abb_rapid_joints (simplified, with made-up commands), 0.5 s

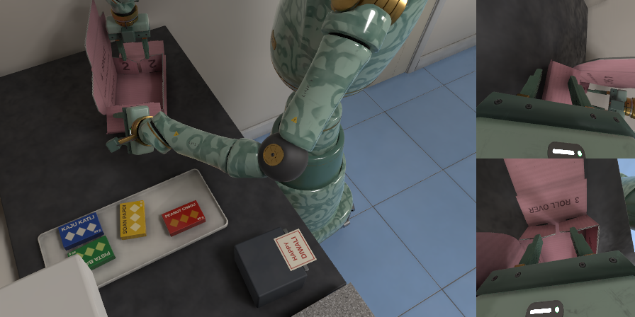R joints 45 4 -33 65 69 -125 -21, 526 -123 76, 0 1 -100, -100 -5 0, 55. L joints 37 39 -59 83 73 -24 -132, 551 149 68, 60 -59 -55, 2 -67 74, 52. Torso joints 451. Base. Camera 319 861 880, -6 -59 -81, -100 9 0
T_ROB_R: MoveAbsJ [45.2,4.3,-32.9,65.3,69.0,-124.5,-21.1], v10, fine, tool0;
T_ROB_R: g_MoveTo 54.7;
T_ROB_L: MoveAbsJ [36.7,39.0,-58.8,83.4,73.4,-24.2,-131.6], v10, fine, tool0;
T_ROB_L: g_MoveTo 52.1;
Set_torso [451.4];
Set_base [0.0,0.0,0.0];

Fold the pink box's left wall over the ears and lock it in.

T_ROB_R: MoveAbsJ [45.3,4.2,-33.2,63.4,68.4,-123.0,-22.6], v20, fine, tool0;
T_ROB_R: g_MoveTo 55.6;
T_ROB_L: MoveAbsJ [38.9,27.8,-56.5,88.7,45.7,-54.8,-102.7], v150, fine, tool0;
T_ROB_L: g_MoveTo 43.0;
Set_base [0.0,-0.1,0.0];
